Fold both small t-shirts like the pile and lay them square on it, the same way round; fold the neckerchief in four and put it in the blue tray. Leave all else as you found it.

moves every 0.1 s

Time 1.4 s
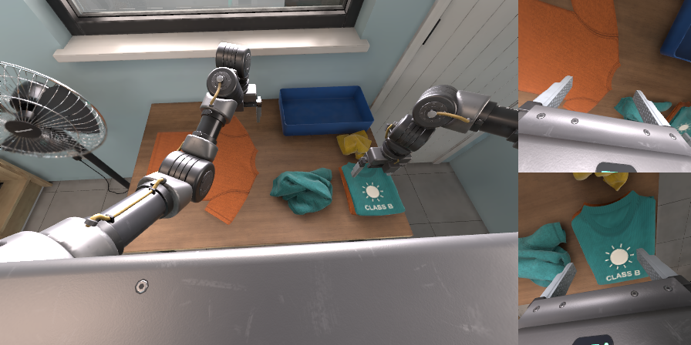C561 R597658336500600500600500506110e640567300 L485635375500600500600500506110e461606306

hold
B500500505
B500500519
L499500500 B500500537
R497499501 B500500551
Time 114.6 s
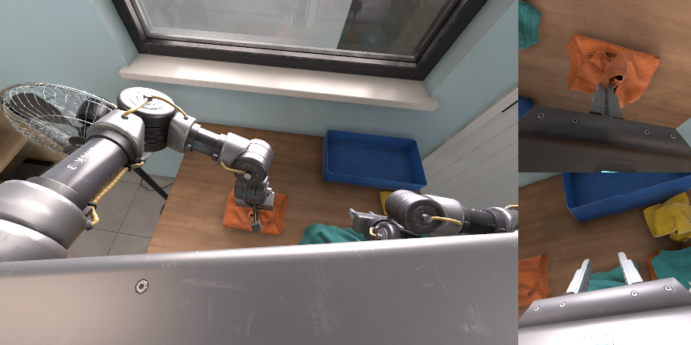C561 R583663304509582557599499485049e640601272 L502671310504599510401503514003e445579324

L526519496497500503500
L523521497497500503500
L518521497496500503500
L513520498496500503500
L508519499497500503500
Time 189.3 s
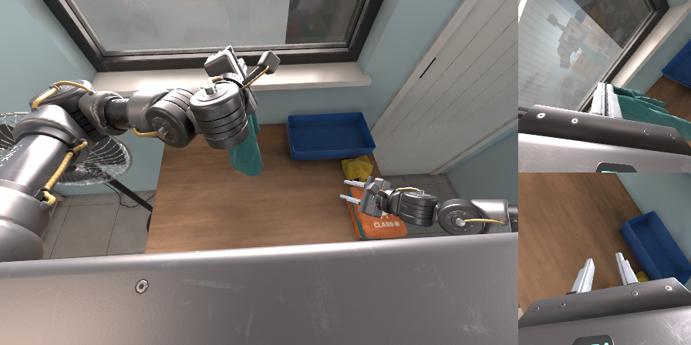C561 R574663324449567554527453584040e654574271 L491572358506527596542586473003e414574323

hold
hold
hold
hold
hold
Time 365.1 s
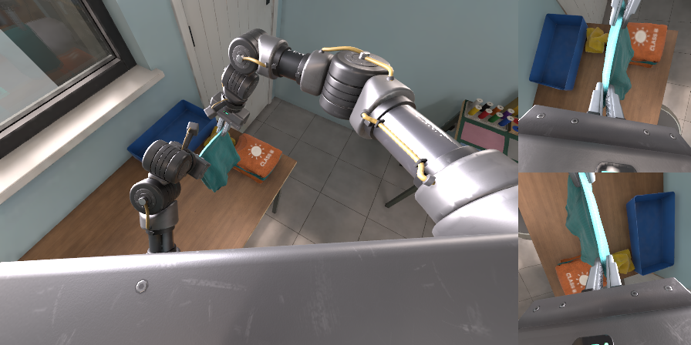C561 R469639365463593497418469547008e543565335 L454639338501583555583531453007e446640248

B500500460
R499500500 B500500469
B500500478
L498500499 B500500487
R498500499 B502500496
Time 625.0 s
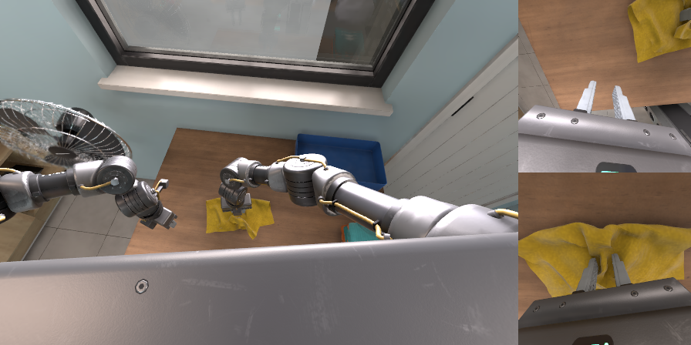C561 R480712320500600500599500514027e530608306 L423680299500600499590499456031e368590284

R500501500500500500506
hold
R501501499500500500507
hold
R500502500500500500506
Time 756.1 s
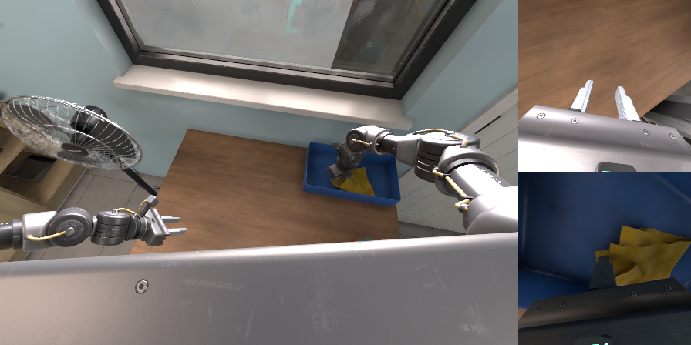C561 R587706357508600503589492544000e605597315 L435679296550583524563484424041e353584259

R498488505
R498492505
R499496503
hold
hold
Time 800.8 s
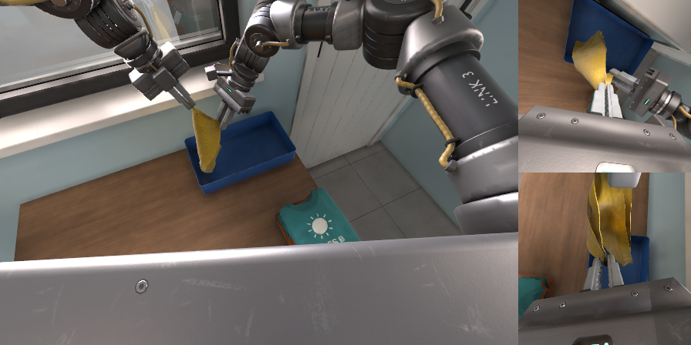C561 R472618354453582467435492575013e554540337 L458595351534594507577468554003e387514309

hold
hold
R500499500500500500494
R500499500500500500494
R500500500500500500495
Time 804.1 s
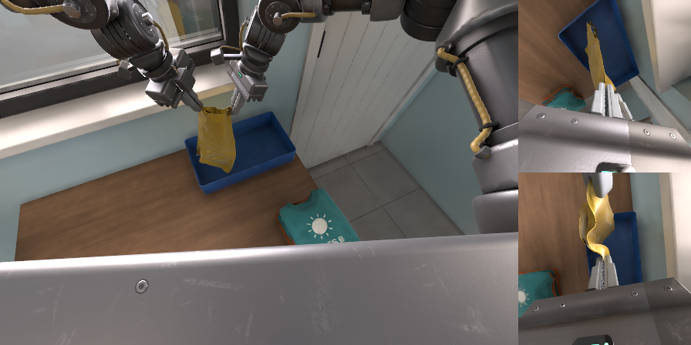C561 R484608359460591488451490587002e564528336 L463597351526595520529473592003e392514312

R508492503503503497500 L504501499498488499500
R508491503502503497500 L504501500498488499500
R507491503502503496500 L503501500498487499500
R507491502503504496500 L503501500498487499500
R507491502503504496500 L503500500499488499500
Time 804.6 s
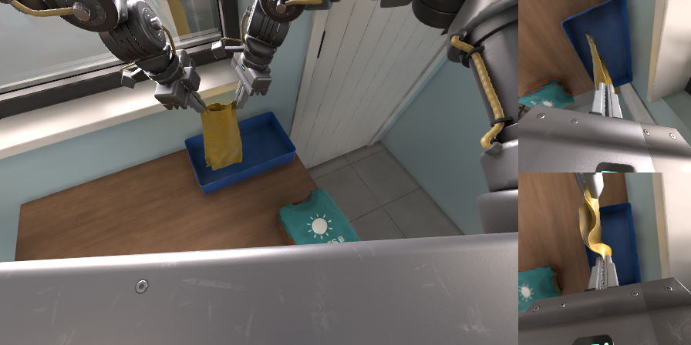C561 R487604361466594495456489589002e565523335 L465597351523595522507476597003e394514313

R507491502502503497500 L504500500499488499500
R507491502502503497500 L504501500498488499500
R507492502503503497500 L504501500498488499500
R506493502502503497500 L503501500498490499500
R504494502501503498500 L502501499499492500500
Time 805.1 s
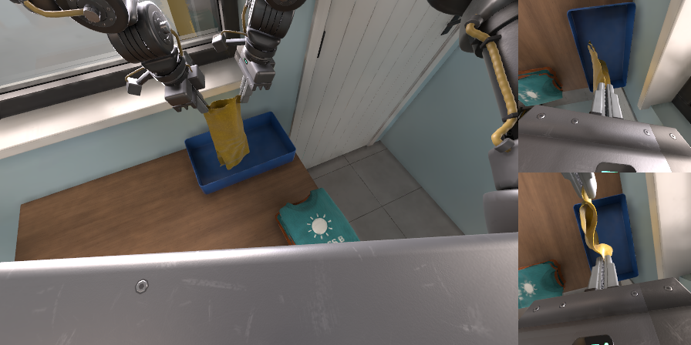C561 R491600362470595501460487591002e566518334 L466598351520595523487479597003e397514315

R503495501501502498500 L502500500499493500500
R502496501
R502498500501501499500 L501500500500497500500
R501499500
Re500496498
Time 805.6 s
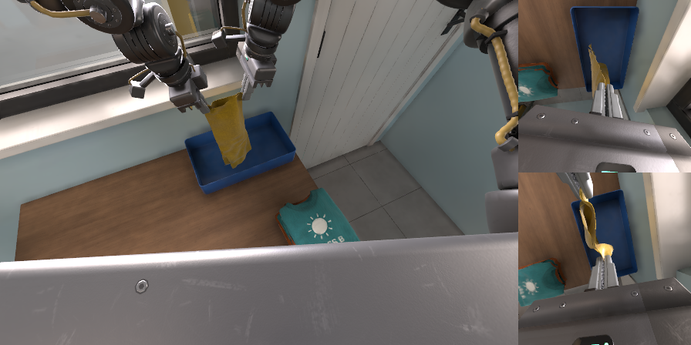C561 R492598362472596503462487592002e566517333 L467598351519595524480480596003e399514316

hold
hold
hold
hold
hold
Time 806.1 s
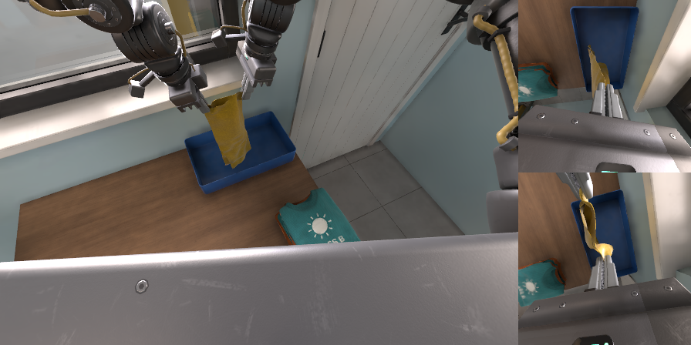C561 R492597362472596503462487592002e565515333 L467597351519595524480480596003e399514316

hold
hold
hold
hold
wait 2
L500500500499501500500
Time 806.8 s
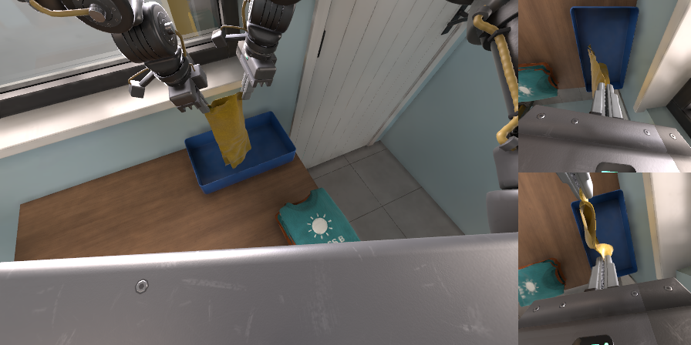C561 R492597362472596503462487592002e566515333 L467597351519595524480480596003e399514316

R500500500500500499500 L500500500499501501500
R501500500501500497500 L499500500499502502500
R501500501501500496500 L499499499499503503500
R501499501501500495500 L499499499498504503500
R501499500501499495500 L500500499498504503500
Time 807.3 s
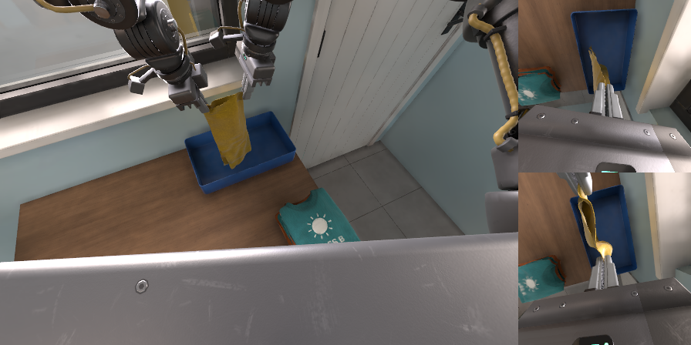C561 R492597363477597504462488592002e562514332 L467597351516596521485481597003e400513316

R502500500501499495500 L500500500498504504500
R502500501501500495500 L499500500498504504500
R502499501501500495500 L499500500498503504500
R501499500501500496500 L499500500498503503500
R500500499501500497500 L500499499499503502500
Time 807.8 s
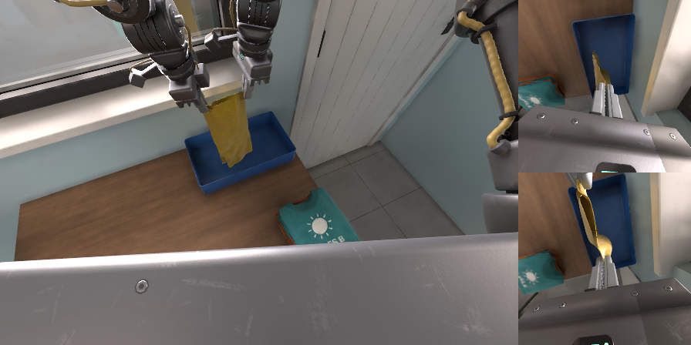C561 R493597363485599505460489591002e557512331 L466597351512598517492484598003e404512317

R500500500501500497500 L500500499499502502500
hold
R501500500
hold
hold
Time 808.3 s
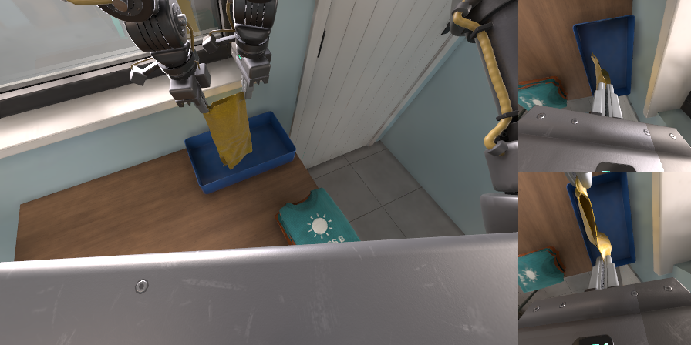C561 R493597363488599506459490591002e555512331 L466597351510598516494485599003e406511317

hold
hold
hold
hold
R500499500500501500500
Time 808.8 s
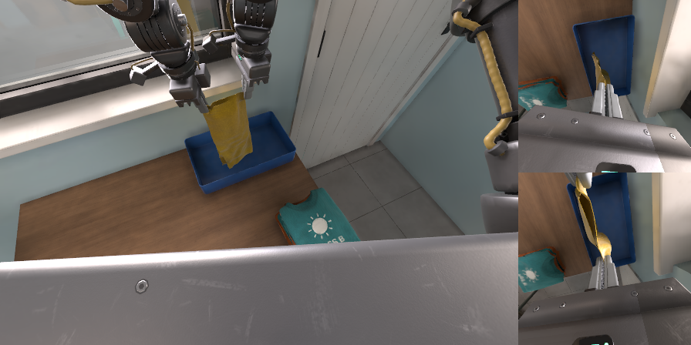C561 R493597363488599506459490591002e555512331 L466597351510598516494485599003e406511317

R500499500499502501500
R499499499499503501500 L500500500501500499500
R499499499499504501500 L500500500501499498500
R499498499498506501500 L500501500501498498500
R499497499498508502500 L500501500501498498500
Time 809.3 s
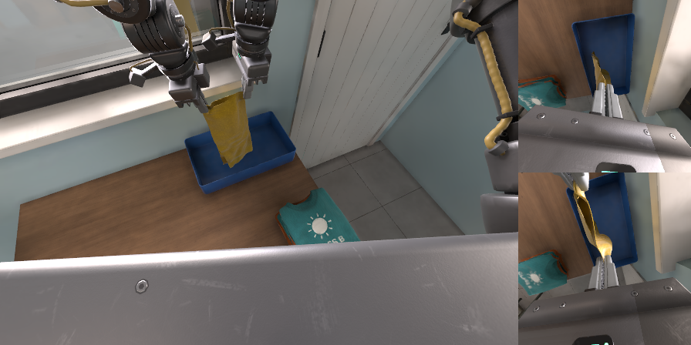C561 R493597363487599505465491593002e555512331 L466598351512598517492484598003e404512317

R498496499497510502500 L500502500502497497500
R498496498497511502500 L500502500502497496500
R498496498496512502500 L500503500502497496500
R498497498496512502500 L499503500502497496500
R498497498496512503500 L500504500502497496500
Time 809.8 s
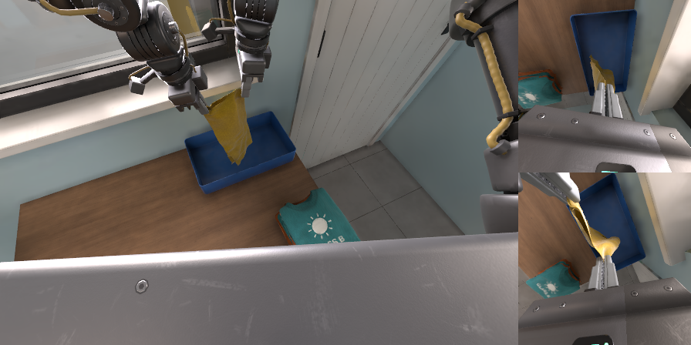C561 R492595362484599502484496599002e557514332 L466599351517596521486481597003e400514316

R498496498497513503500 L500504501502496496500
R499496499497513502500 L500504501502496496500
R498497499496513502500 L500504500503497496500
R498497498496513503500 L499505500503497496500e492504498
R498497498496513503500 L499505501502497496500
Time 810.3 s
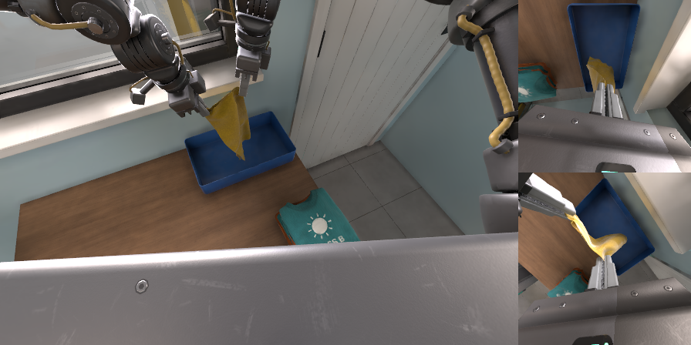C561 R491594361480598500507502600002e559516333 L466601352522594526479478595003e396518315

R498496499497512503500 L499505501502496496500
R499498499496512502500 L500505500502496496500
R499497499496513502500 L500505501503496496500
R498497498496513502500 L500505501502497496500
R498497498496512502500 L500505501502496495500
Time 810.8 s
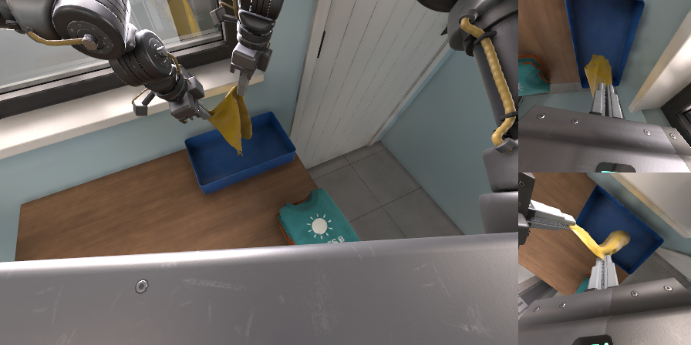C561 R490593361476597498529509595002e562518334 L466604352527591531471476593002e392522315

R499498499495512502500e502501500 L500506501502496495500
R499498499495513501500 L501507501502496495500
R499497499495513501500 L502507501501496495500
R499497499495512502500 L502507502501496495500
R499498499495512502500 L503508502502496496500
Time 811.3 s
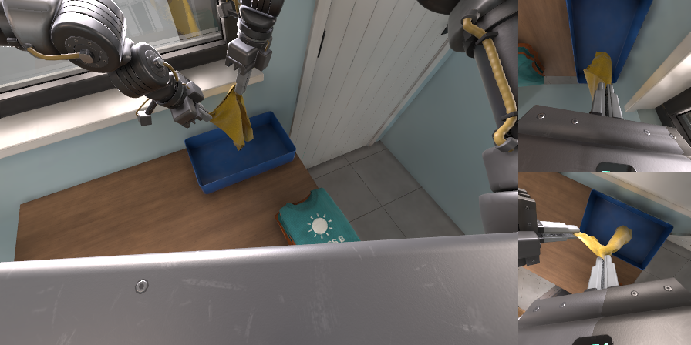C561 R489591360473596496548518586002e563519334 L467607353532587536463477590002e388527314

R499498499495512501500 L504509502502496496500
R499497499495513501500 L504509502502496496500
R499497499495513502500 L504509503502496495500
R499497499495512502500 L504509503501496495500
R499498499495512501500 L504510503501496495500
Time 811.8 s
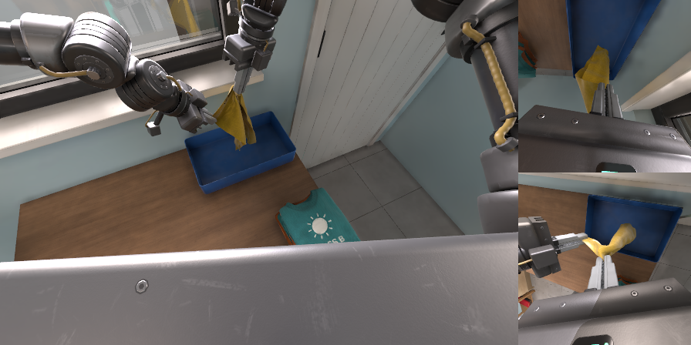C561 R488590360469595494565526572002e564522335 L469611355537583541455477586002e386533314

R499498499495512501500 L504509503502496496500
R500498500496510501500 L504509502502496497500
R500498500497508501500 L504508502501497497500
R500498499497507501500 L504506502500498497500
R500499499498506501500 L502505501500498498500
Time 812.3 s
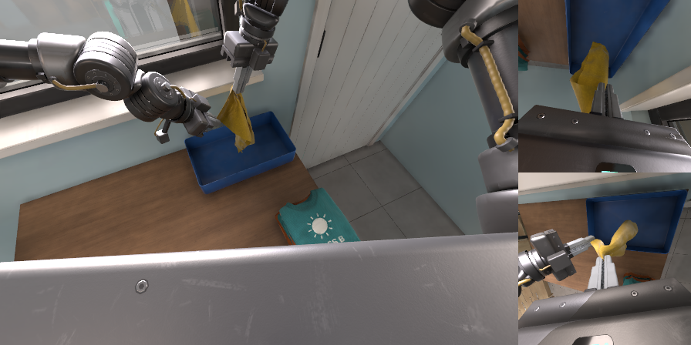C561 R488590359467594492575531558002e565524335 L471615356539580545448478583002e385539314

R500498500499504501500 L501504501
R500498500499502501500 L500503500501499500500
L500502500
R500499500500501500500 L500502499500500500500
hold
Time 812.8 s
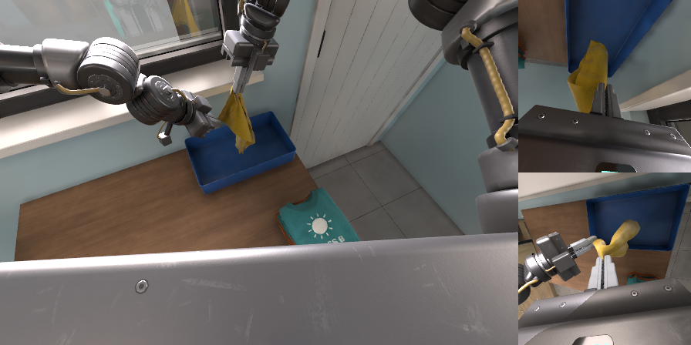C561 R488590359466594492577533554002e566524336 L472616356540579547447478582002e385541314

hold
R501498500 L499501500
hold
hold
hold
hold
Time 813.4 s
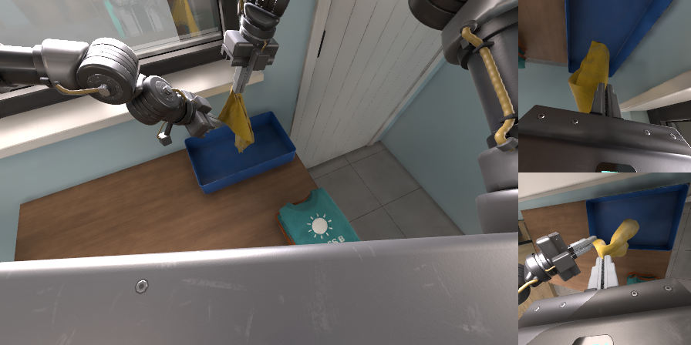C561 R488590359466594492578533554002e566524336 L471616356540579547447478582002e385541314

hold
hold
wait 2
L501500500
L503499501
L504498502
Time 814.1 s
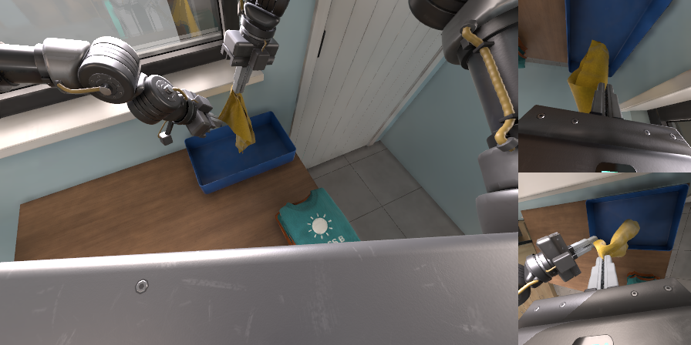C561 R488590359466594492578533554002e566524336 L472615357540579547447479582002e386540315

L504497502500500501510
L503498501
L502499500500500500500
hold
hold
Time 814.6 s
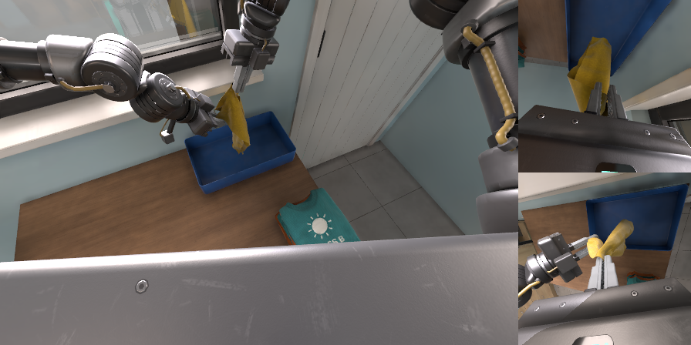C561 R488590359466594493578533554002e566524336 L473615357540579547447478582012e387540316

hold
hold
hold
hold
hold
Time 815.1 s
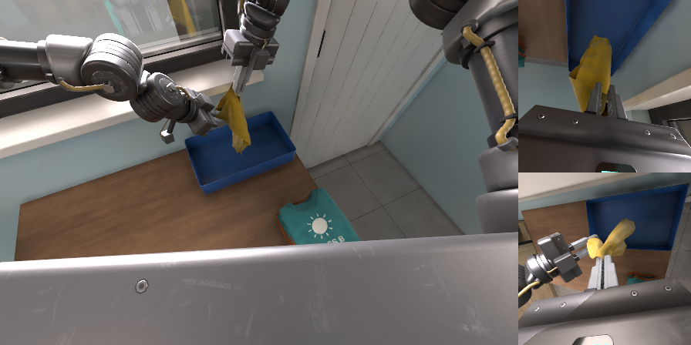C561 R488590359466594493578533554002e566524336 L473615357540579547447478582012e387540316

hold
hold
hold
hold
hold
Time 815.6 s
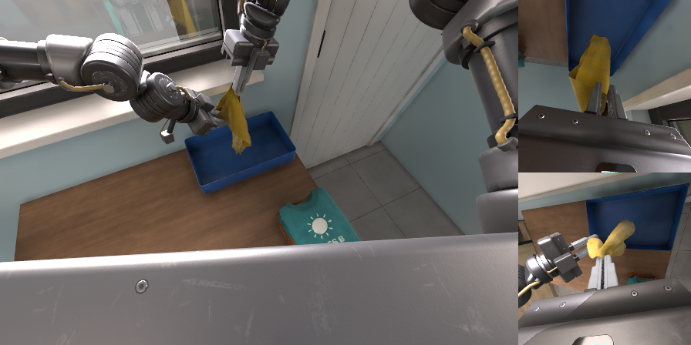C561 R488590359466594492578533554002e566524336 L473615357540579547447478582012e387540316

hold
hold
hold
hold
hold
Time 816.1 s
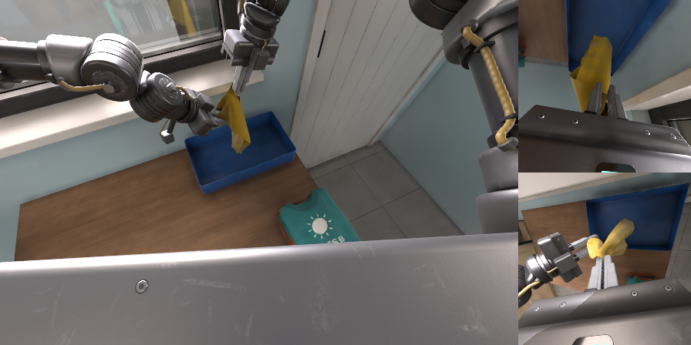C561 R488590359466594492578533554002e566524336 L473615357540579547447478582012e387540316

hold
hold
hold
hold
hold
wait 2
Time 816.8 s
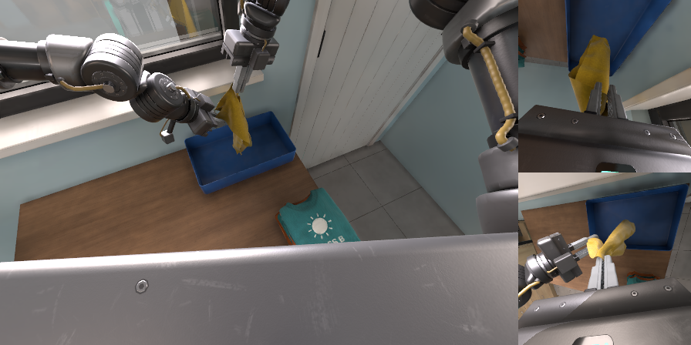C561 R488590359466594493578533554002e566524336 L473615357540579547447478582012e387540316

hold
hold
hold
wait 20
L500500500500500500510
hold
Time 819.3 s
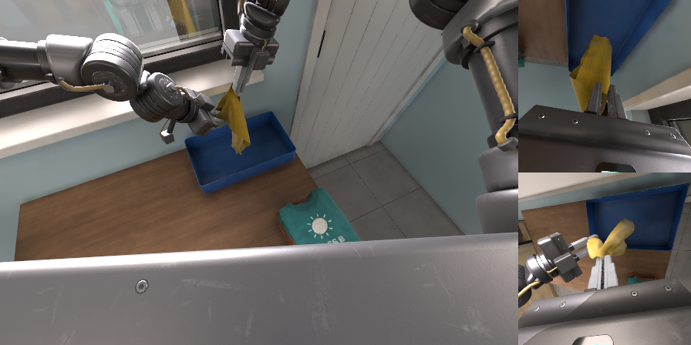C561 R488590359466594493578533554002e566524336 L473615357540579547447478582012e387540316

hold
hold
L500499500500500500512
hold
L500499500500500500511
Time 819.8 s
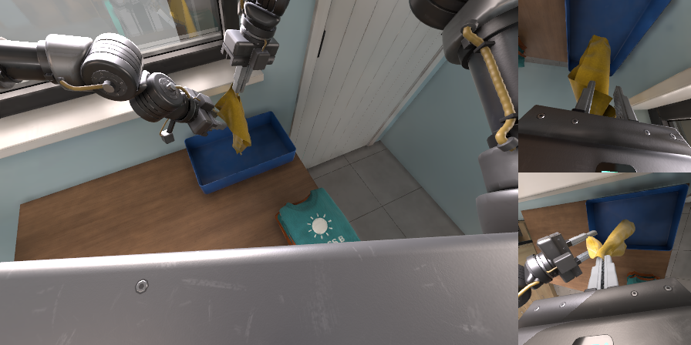C561 R488590359466594493578533554002e566524336 L473615357540579547447478582034e387540316

hold
hold
hold
hold
hold
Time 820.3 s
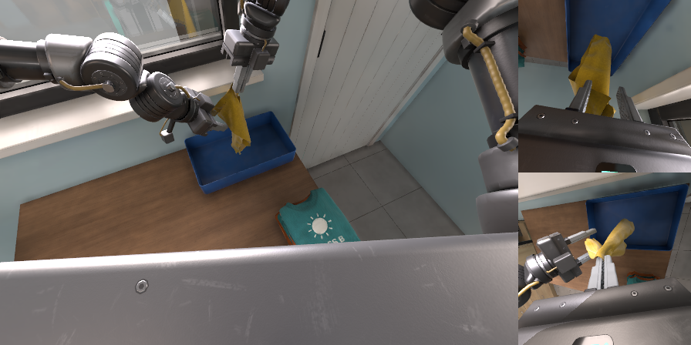C561 R488590359466594493578533554002e566524336 L473615357540579547447478582045e387540316

hold
hold
hold
L498498498500500500503
L495495496500500500508
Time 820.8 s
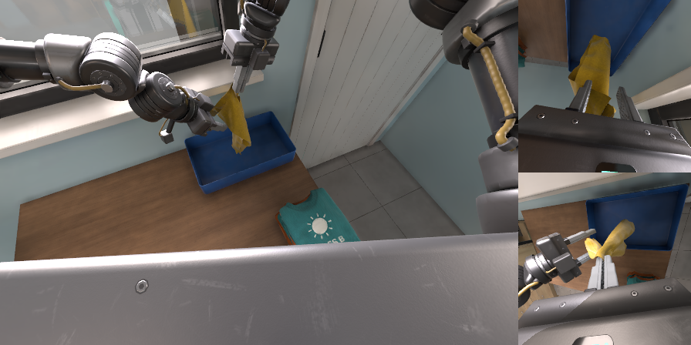C561 R488590359466594492578533554002e566524335 L473614357540579547447478582045e387539315

L492491495
L489489494500500500508
L489488493e490489492
L489489493500500500503e491488492
L491490495
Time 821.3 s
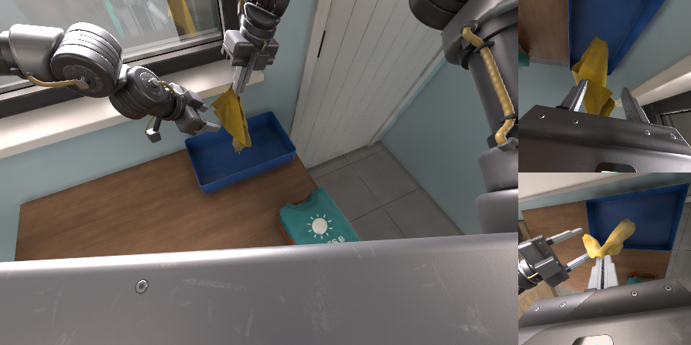C561 R488590359466594492578533554002e566524336 L468609354540579547447478582062e382535312

L493493496
L496496498
hold
hold
hold
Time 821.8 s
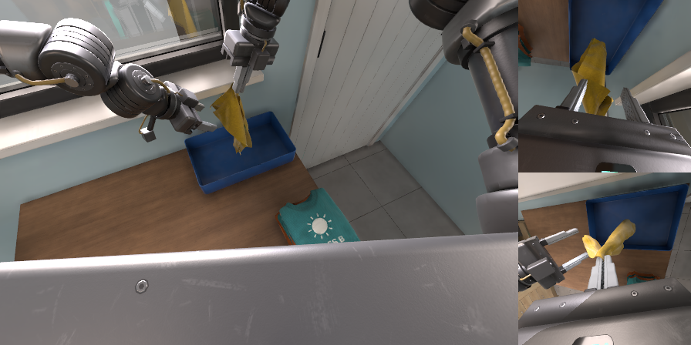C561 R488590359466594492578533554002e566524336 L466608353540579547447478582062e380534310

hold
hold
hold
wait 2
L501501501
L503502503
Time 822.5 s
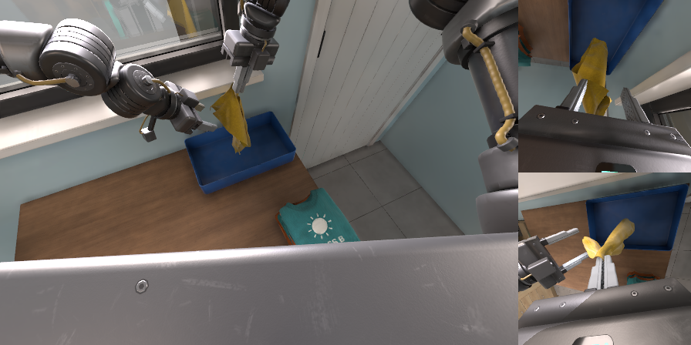C561 R488590359466594493578533554002e566524336 L466608353540579547447478582062e380534310

L505503505
L506504507
L506505509
L506505509
L507505508
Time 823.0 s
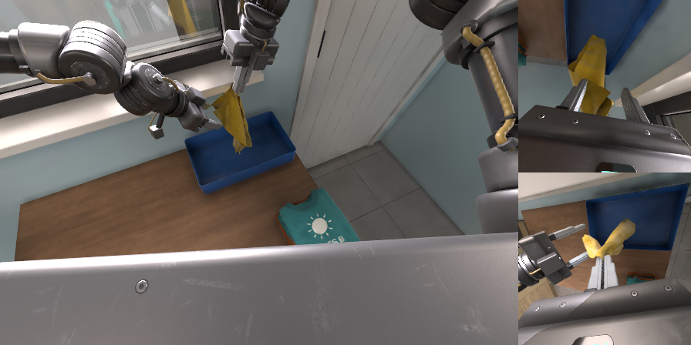C561 R488590359466594493578533554002e566524336 L469610357540579547447479582062e383536313

L506505508
L505504507
L504502505
hold
L501500501
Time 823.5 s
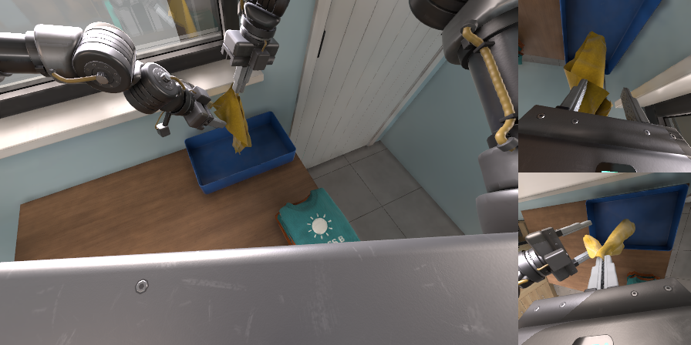C561 R488590359466594493578533554002e566524336 L471612360540579547447479582062e386537314

L500500500
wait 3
L500500500499501499500
L500499499497502499497
L500499499494504498500
L500499499492506497496
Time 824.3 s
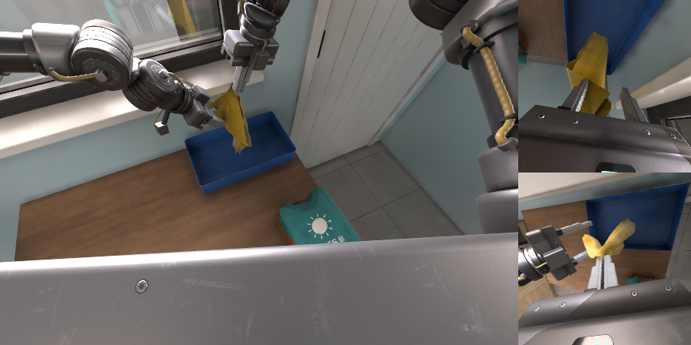C561 R488590359466594493578533554002e566524336 L471612360542580542449483584059e385537314

L500499499490508495500
L500499499489509495500
L499499499488509495500
L500499498488509495496
L500498498488509495500
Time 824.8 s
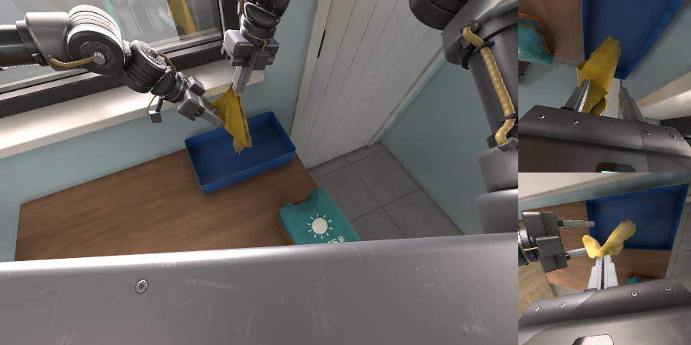C561 R488590359466594493578533554002e566524336 L471611359554582519461504592054e383538313

L501498499489509495500
L500499499489509495500
L500499499489509495496
L500499499488509495500
L500499499488509495500
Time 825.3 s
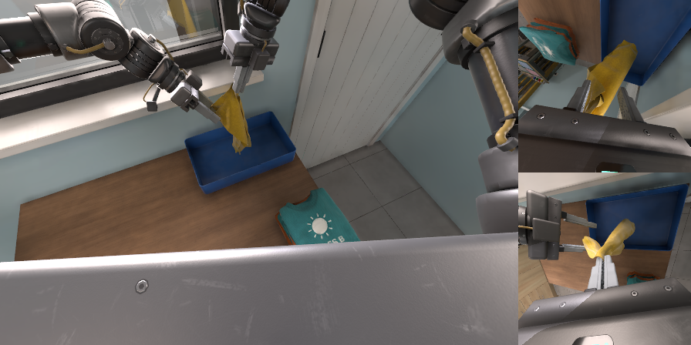C561 R488590359466594493578533554002e566524336 L471611358562578494478525594050e387540316

L500499499489508495500
L500499499491507496500
L500499499493505497500
L500499499496503498497
L500500499498502499497
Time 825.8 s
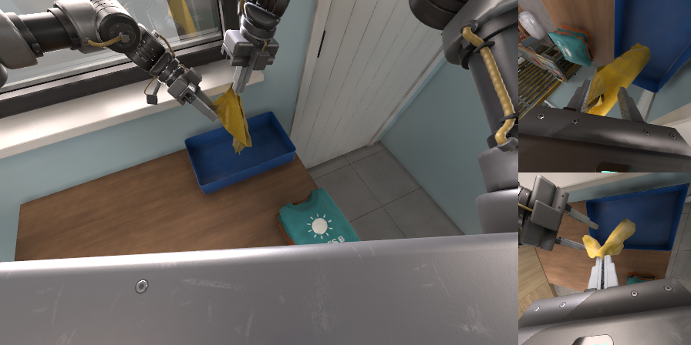C561 R488590359466594493578533554002e566524336 L471610358566571476490540591050e393540319

L500500499499501500497
hold
hold
L500500500
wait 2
L501500500500500500497
L502500499
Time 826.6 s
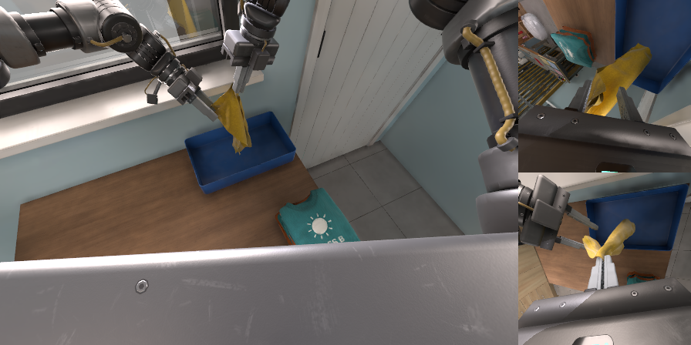C561 R488590359466594492578533554002e566524336 L471610358566571475491541591047e394540320

L503500499
L503500499500500500484
L503500499
L503500499
hold
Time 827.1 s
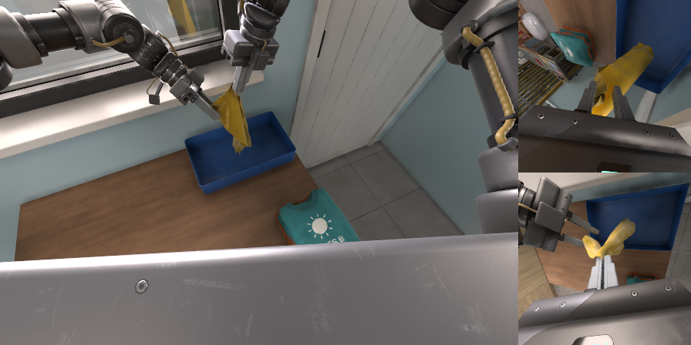C561 R488590359466594492578533554002e566524336 L472610358566571475491541591030e395541320

hold
L500500499500500500492
hold
hold
hold
